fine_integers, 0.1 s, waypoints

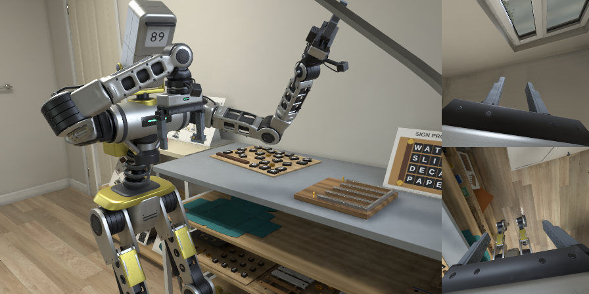R 386 -120 307, 0 0 -100, 0 -100 0, 110. L 621 232 614, 61 -26 75, -24 84 48, 44. Base. Camera 1125 -717 519, -69 68 -24, 71 70 -4
38584,-12002,30654,-31409,27,2,11000,62105,23237,61439,4182,6037,3991,4421,0,0,0

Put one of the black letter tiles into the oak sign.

38559,-12061,30672,-31411,20,-1,11000,59495,27956,61721,2257,4561,3281,4421,12,-6,3
